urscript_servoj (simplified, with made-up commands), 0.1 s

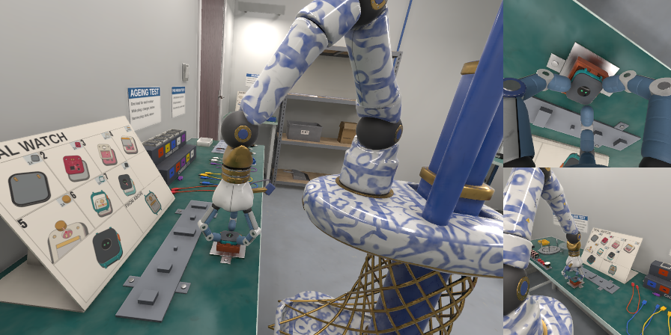R joints -51 35 -17 115 18 31 -75, 399 251 831, 2 0 -100, -12 99 0, 43, tips 0 -30 133, 25 14 133, -26 15 133. Torso joints 522. Camera 298 702 1170, 14 -93 -33, -98 -18 9
servoj([-0.8866, 0.6138, -0.2953, 2.0047, 0.3054, 0.5465, -1.3060])
rq_move(177)
set_thumb([0.000, -0.030, 0.133])
set_index([0.025, 0.014, 0.133])
set_middle([-0.026, 0.015, 0.133])
set_torso([0.522])

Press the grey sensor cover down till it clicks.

rq_move(174)
set_index([0.026, 0.015, 0.133])
